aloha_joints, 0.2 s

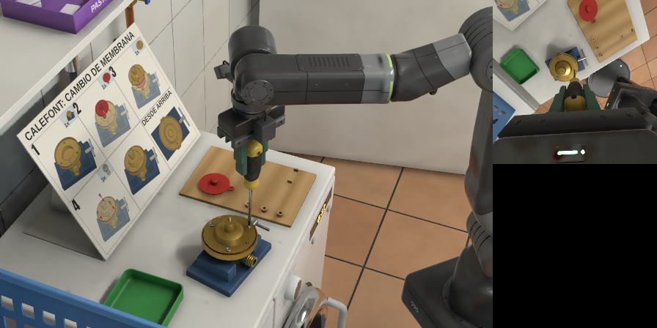R joints 20 21 67 0 91 -125, 481 -222 241, 0 -1 -100, -96 -27 0, 32. Torso joints 356. Camera 923 725 1152, -31 -68 -66, -91 40 1
[0.344, 0.372, 1.174, -0.007, 1.596, -2.185, 0.29, 0.356]

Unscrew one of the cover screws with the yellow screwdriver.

[0.343, 0.373, 1.177, -0.007, 1.589, -2.708, 0.20, 0.356]
